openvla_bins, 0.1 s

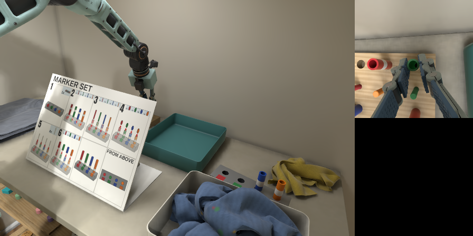R -125 -65 1034, 8 63 77, 95 18 -25, 19. Base. Camera 494, 6 -90 -44

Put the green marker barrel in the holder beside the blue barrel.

128 125 127 128 128 128 25 128 128 128
